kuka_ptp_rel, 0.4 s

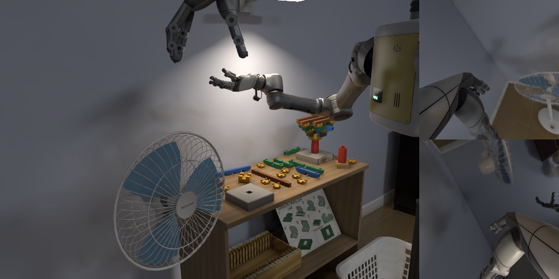R joints -9 54 3 126 -5 -6 -54, 582 -437 538, 87 -28 41, 38 90 -20, 104, tips 9 -10 133, 26 112 135, 6 113 135, -11 43 72. L joints -49 136 71 116 92 -63 63, 599 268 630, 0 0 -100, -100 0 0, 104, tips 9 10 133, 25 -112 135, 6 -113 135, -11 -113 131. Torso joints 887. Base. Camera 586 893 629, 3 -97 -26, -100 -2 -5

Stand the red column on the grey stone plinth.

R: PTP_REL {A1 -16.64, A2 -4.14, A3 7.84, A4 4.37, A5 24.59, A6 -21.76, A7 19.32}
L: PTP_REL {A1 -0.14, A2 0.11, A3 -0.07, A4 -0.08, A5 -0.09, A6 0.14, A7 0.02}
